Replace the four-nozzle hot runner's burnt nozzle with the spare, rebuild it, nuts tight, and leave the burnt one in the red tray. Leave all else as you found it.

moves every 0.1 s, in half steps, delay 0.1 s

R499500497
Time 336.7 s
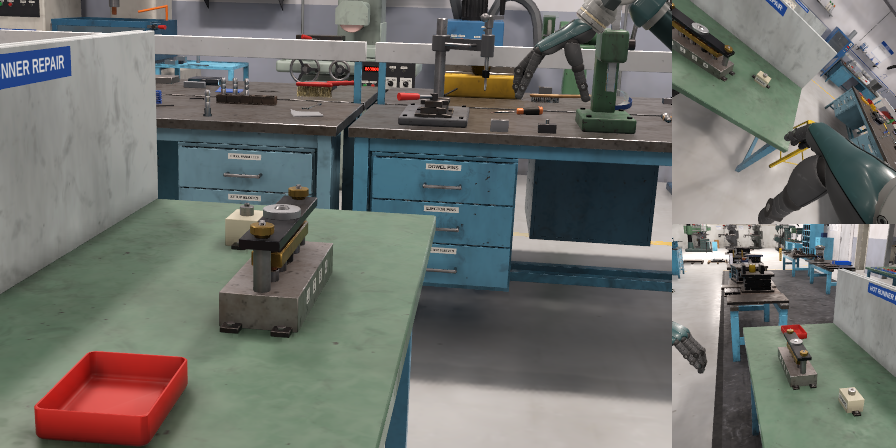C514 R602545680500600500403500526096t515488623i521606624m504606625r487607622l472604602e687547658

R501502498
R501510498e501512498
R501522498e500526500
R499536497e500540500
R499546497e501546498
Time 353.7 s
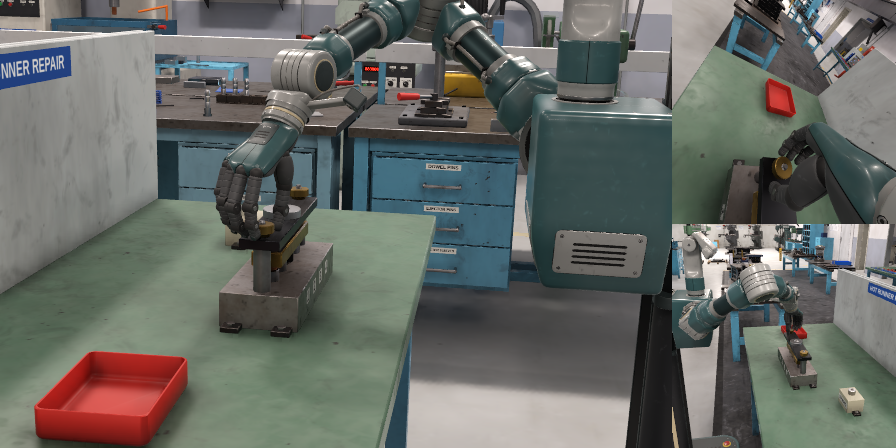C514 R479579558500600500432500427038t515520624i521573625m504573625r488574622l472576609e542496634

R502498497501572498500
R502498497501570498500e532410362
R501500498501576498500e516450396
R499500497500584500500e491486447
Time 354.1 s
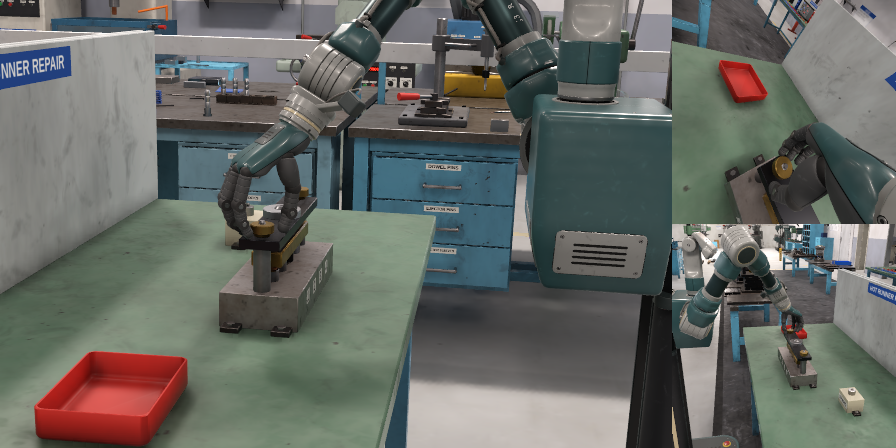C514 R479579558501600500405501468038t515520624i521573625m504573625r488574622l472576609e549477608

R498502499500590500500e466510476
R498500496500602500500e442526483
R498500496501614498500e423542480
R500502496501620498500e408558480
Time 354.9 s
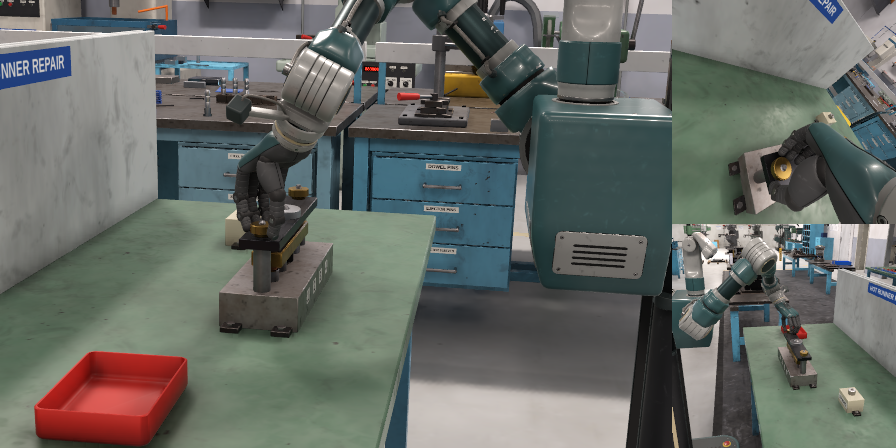C514 R478579558500600500460500592038t515520624i521573625m504573625r488574622l472576609e522495599

R504500498501620498500t500502500i500497500m500498500r500497500l500498500e468526446
R503500499499610497500t500508500i500492500m500493500r500491500l500492500
R500500500501600498500t501503500i500498500m500498500r500495500l500494500e491506454
R500500500500578500500t501510499i500496499m500498500r500496500l501495500e510482440
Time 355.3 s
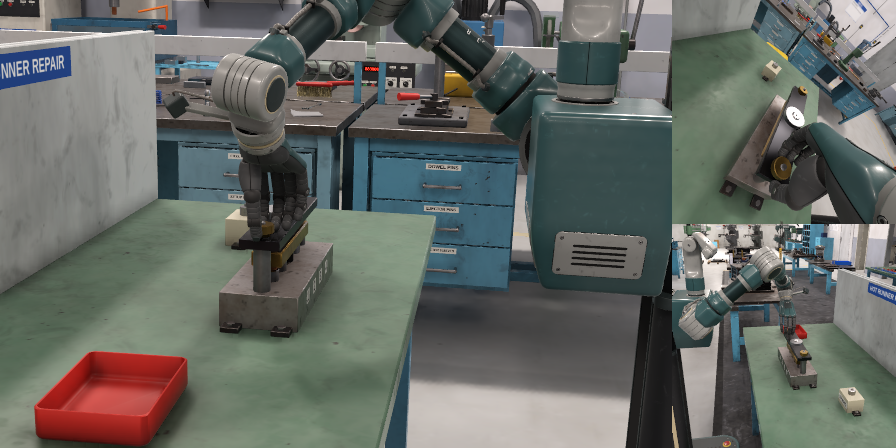C514 R478579558500600500537500593030t515524624i521568625m504569625r488568622l472571610e517499590

R501498498500542500500t500498500i500497500m500497500r500496500l501497500
Rl500496500
Ri500501500m500496500
Rt501510499i499496499m500499500r500499500
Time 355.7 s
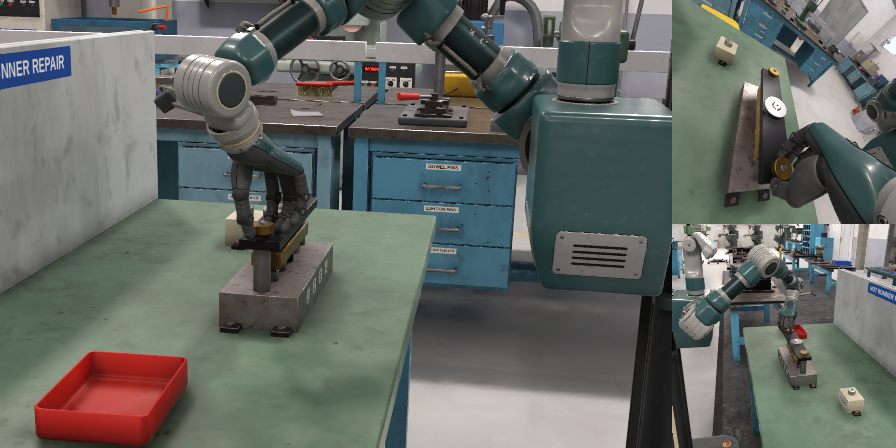C514 R478579559501600500561499579028t515523624i521566625m504567625r488564622l472566610e519496585

Rt502523494i499490497m500496498
Rt503527491i499486496m500495497
R501500498502496501500t502519495i500490497m500495498
R504500498500458500500i499488497m501493498r500498500l500498500e495506523
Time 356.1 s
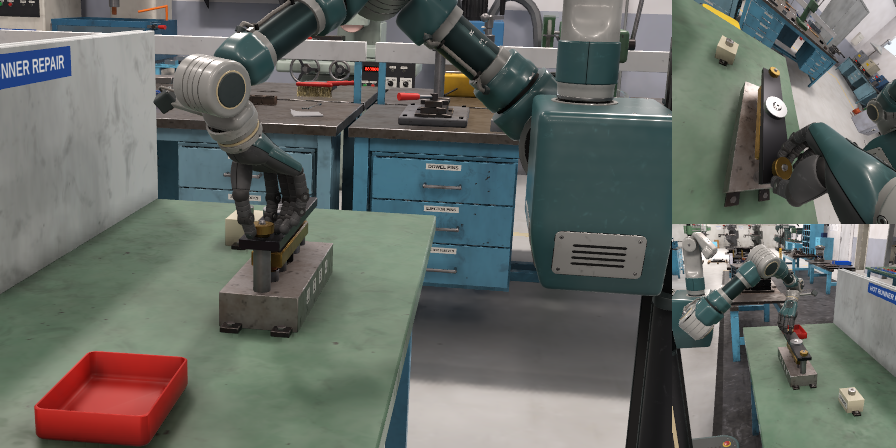C514 R478579559501600500560500580023t515528623i521566625m503567625r488563622l472565610e519496585

R504498498499414502500t501516496i499489497m501494498e498506544
R504498498497386501500t499515496
R504498498499380502500t498517495
R505500496500378500500t498519494i500489497m500494499e517494567
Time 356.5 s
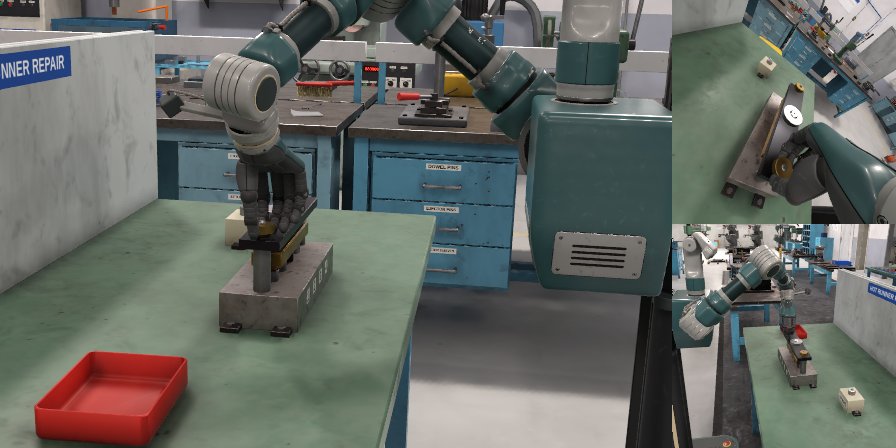C514 R478579558501600499507501600023t517528624i521566625m504566624r488562622l472564609e521495594

R505500496500378500500i500488497
R505500496500378500500
R507500497499378502500m501494498
R508500498499378502500t497518494
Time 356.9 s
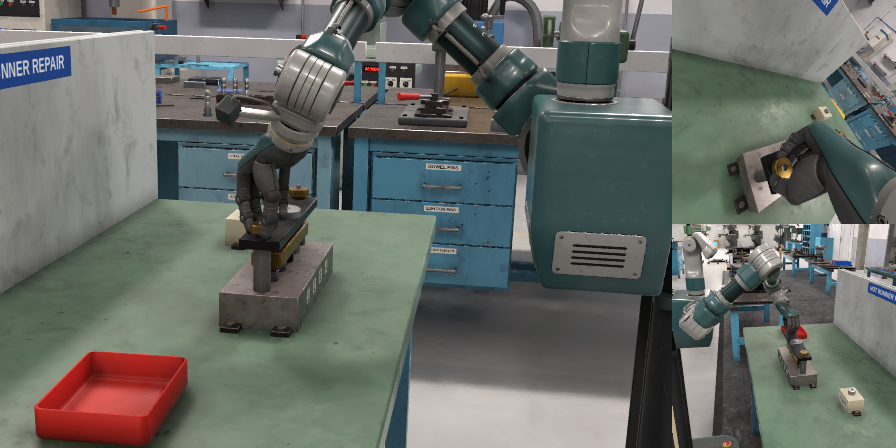C514 R478579558501600500432500573022t517529624i522565625m504566625r488562622l472564609e525496612

R507500500497380501500e542536621
R507500500497380501500
R507500500497382501500e545556609
R504500500499392502500
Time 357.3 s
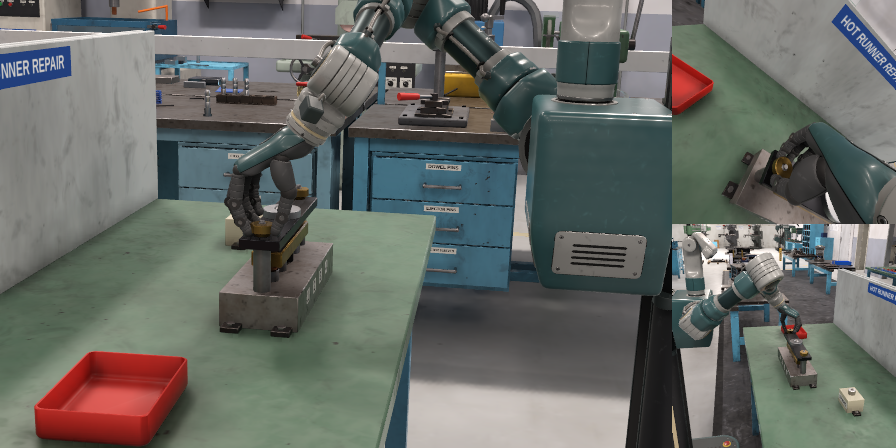C514 R478579558501600500400501500022t516529624i522566626m504567625r488562622l472564609e534504634

R504498500499404502500
R503498499499412502500t498516495i499488496m500492497
R503498499497416501500e502572546
R501498498497416501500e486598541
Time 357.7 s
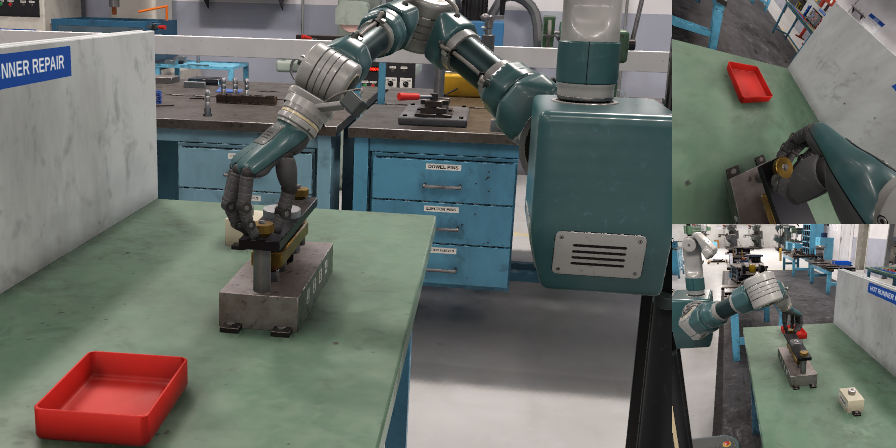C514 R479579558500600501421501439022t515529624i522565625m504567625r488562622l472564609e537516645

R500498500497416501500e473610528
R499498502499410502500
R499498502499406502500
R498500499500398500500
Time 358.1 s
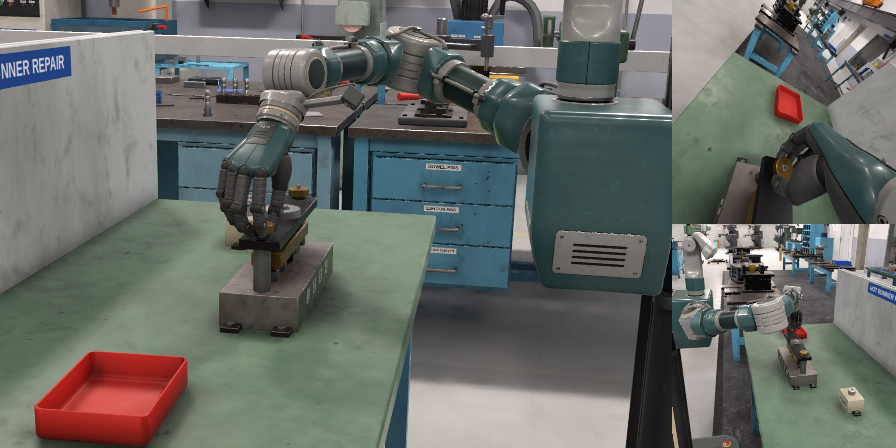C514 R479579559500600501469501405022t515529624i522565625m504567625r488562622l472564609e531534648

R498500499498390499500e437544451
R498500499500382500500
R498498499500380500500e428520419
R498500496500378500500
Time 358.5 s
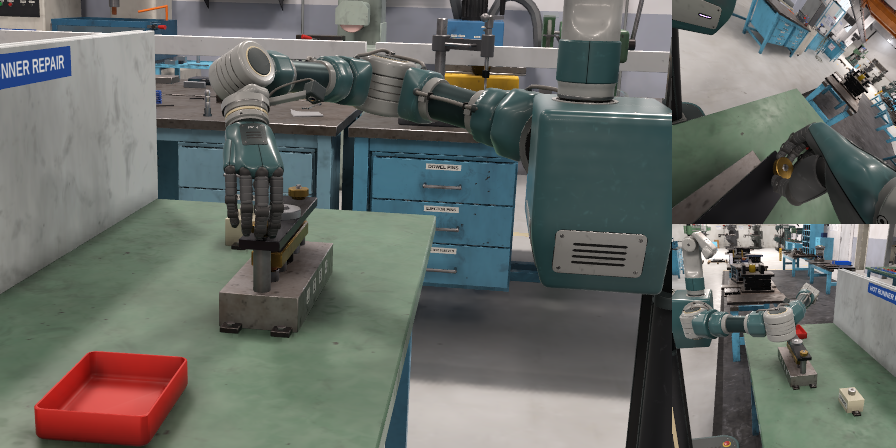C514 R479579559500600500543500410022t515529624i522564625m504567625r488562622l472564609e518541636

R498500496500378500500e436502403
R499500494500378500500e448488406
R499500494500380500500i499491497m501493498e462450407
R502500494500406500500t499508498i499496499m500497499e478438427
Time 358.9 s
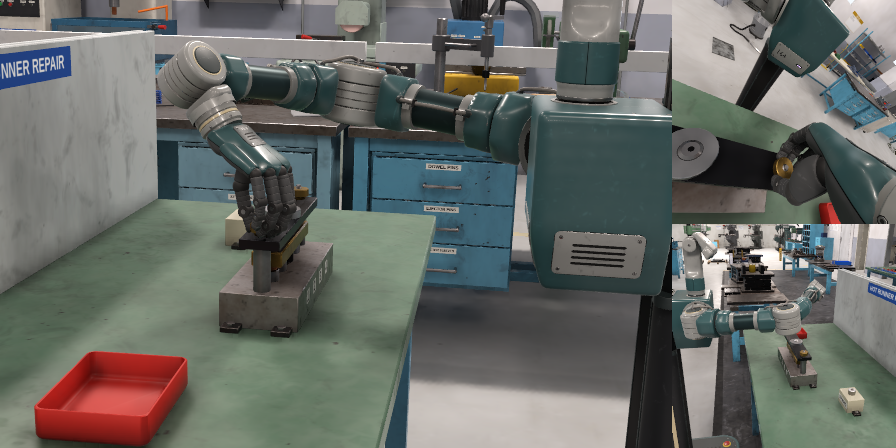C514 R478578560500600499596500471022t515529624i522564625m504567625r488562622l472564609e507538619

R502498494502446501500t499500500i500501500m500501500
R503500495502480501500t499499500r500501500l500501500e497480482
Rt498499500i500501500m500502500r500502500l500502500
R502500497503528499500t499499500i500502500m500503500r500503500l500503500e510484511
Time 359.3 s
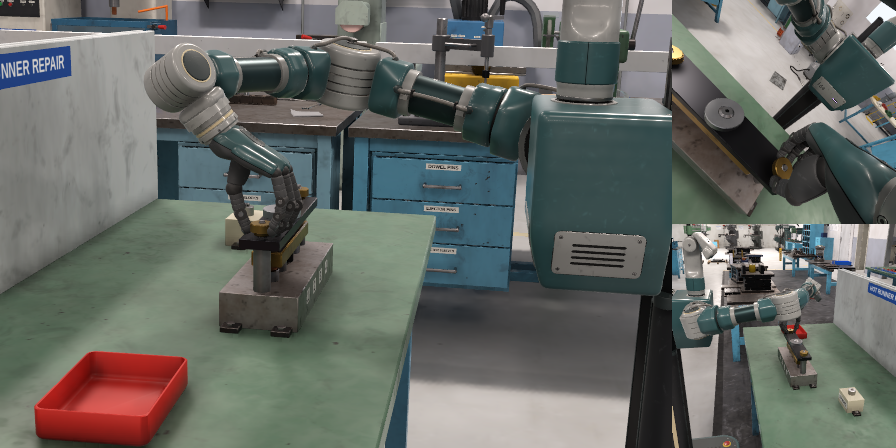C514 R478578559500600500600500505025t516526624i522566625m504568625r488562622l472564610e507531613

R504500498500574500500t499498500i500503500m500504500r500504500l500504500
R504498500500608500500t499494500i500506500m500504500r500510500l500510500
R504498500500620500500i499506500r500509500l500509500
R503498499501622498500t500497500i499503500e557494590
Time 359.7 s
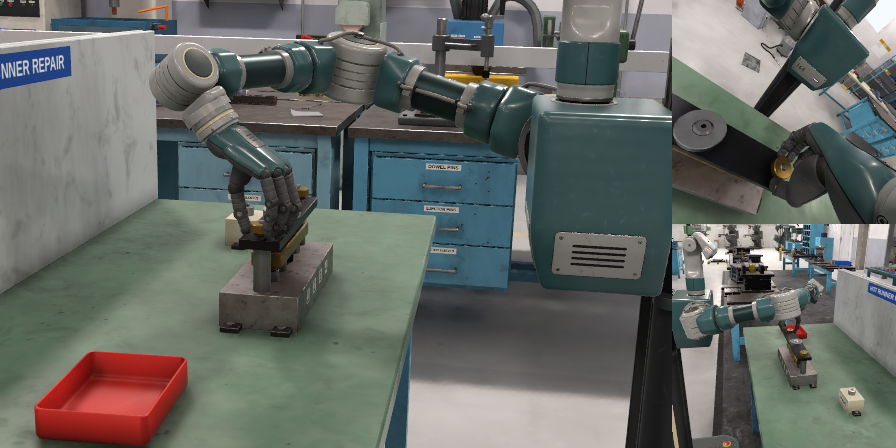C514 R479579559500600500590500456035t515522624i522571625m504572625r488570622l472572610e513531626

R502498497501622498500
R502498497500622500500e575470580
R503498495500622500500
R502496497499618502500e577446551
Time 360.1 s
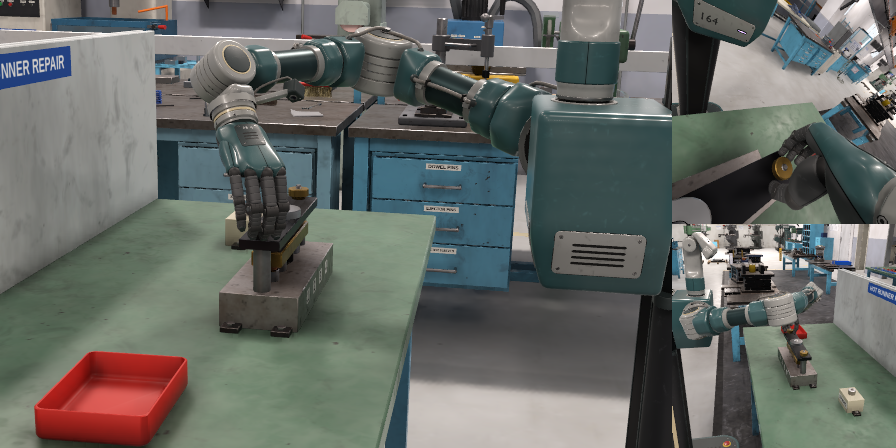C514 R479579559501600501527501404038t515520624i521573625m504573625r488574622l472576610e526525641

R503498495499610502500
R503498495499600502500e560414502
R503498495500590500500
R500498496500582500500e543386447
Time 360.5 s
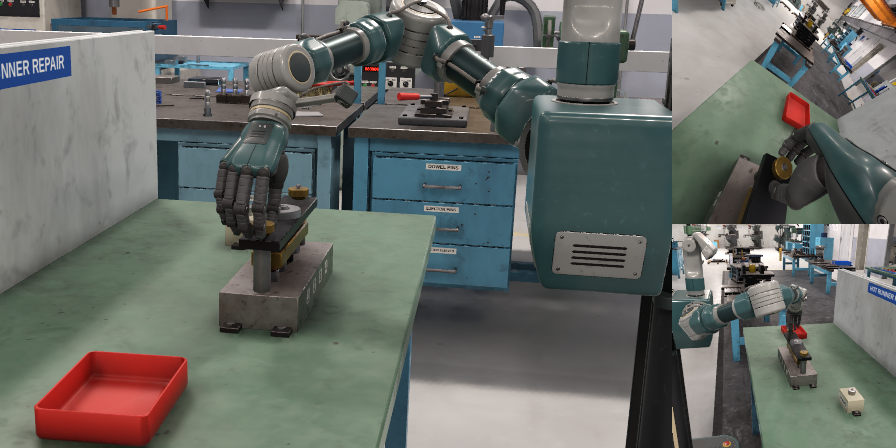C514 R479579559500600500455500411038t515520624i521573625m504573625r488574622l472576610e538509642

R502500494500578500500
R502498494500576500500
R502498497501574498500e540378357
R501498498501574498500e534406360
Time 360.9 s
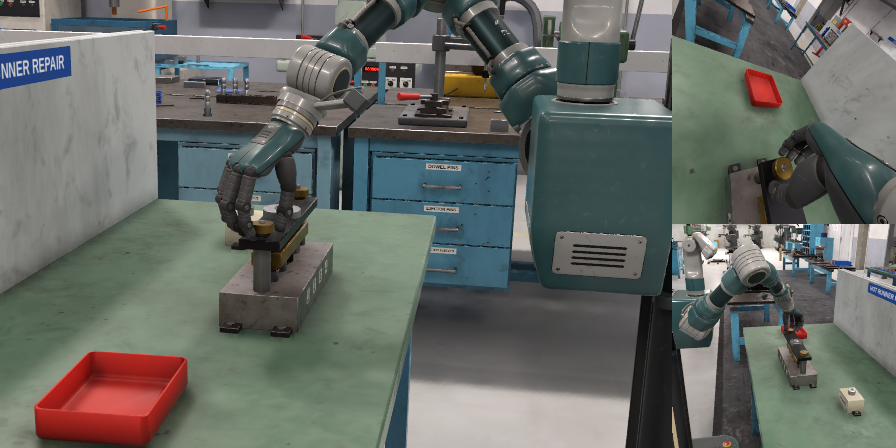C514 R479578558500600500416500446038t515520624i521573625m504573625r488574622l472576610e546484621

R501500498501582498500e513448400
R501500498500590500500e484488450
R498502499500600500500e458514476
R497500498500610500500e435530480
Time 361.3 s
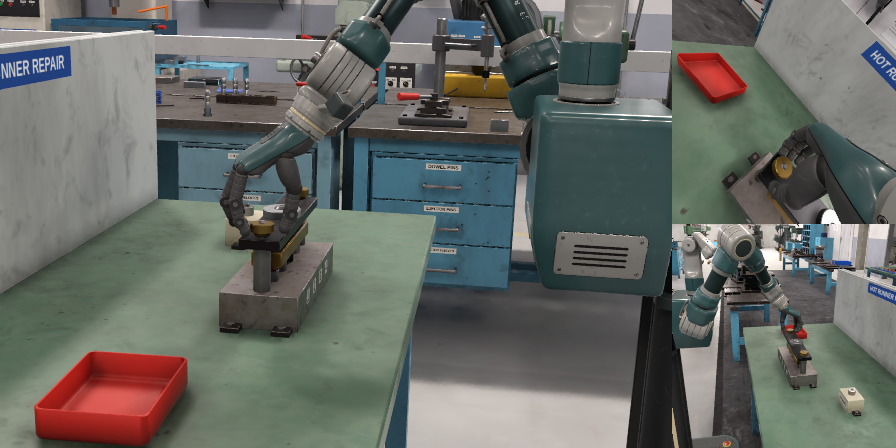C514 R479578558500600500400500500038t515520624i521573625m504573625r488574622l472576610e545479607

R498502496501618498500e418546477
R499500494501620498500e405562478
R502502497501622498500e400580482
R501502498501622498500e414572472
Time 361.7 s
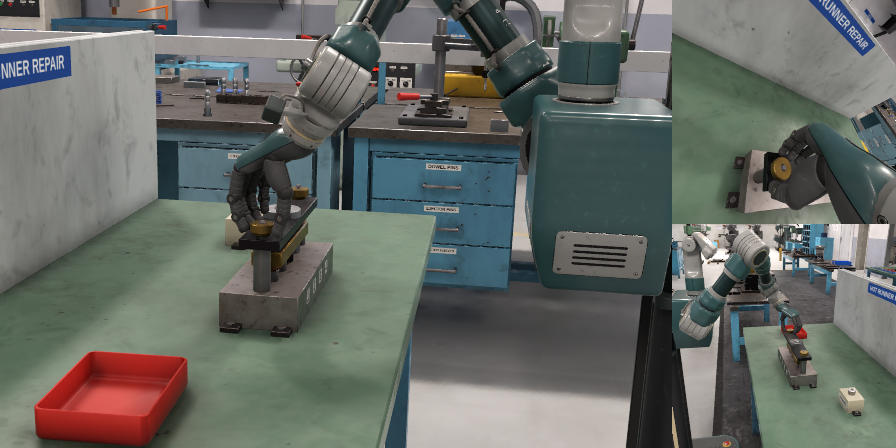C514 R478578558500600500431500572038t515520624i521573625m504573625r488574622l472576610e528490603

R503502499501622498500
R503500499501622498500
R504500498501618498500t500505500i500496500m500496500r500495500l501496500
R501500498499606497500t500506500i500490500m500490500r500494500l501491500e475526468
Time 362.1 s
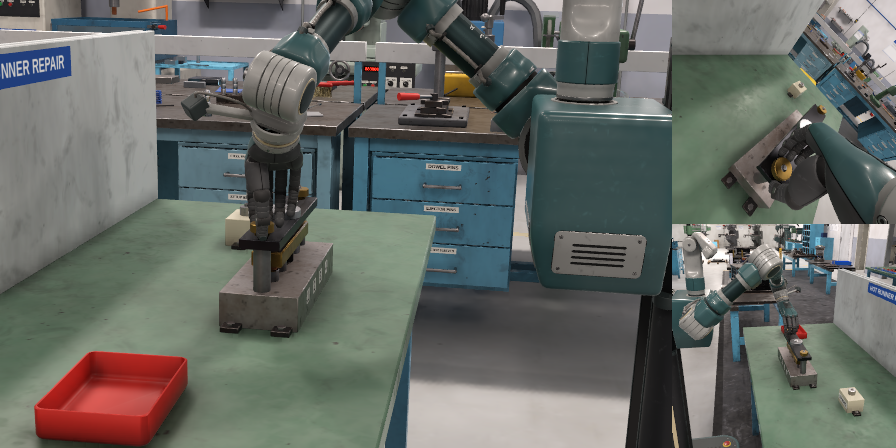C514 R478578559500600500507500600037t515521624i521573625m504573625r488573622l472575610e518498594

R502502501501596498500m500496500r500494500l500491500e499494445
R502500501500568500500t500504500i500495500m500495500r500494500l500495500e514478440
R501496498i500500499m501500500r500493500l500495500
Rt501511497i500497498m501498499
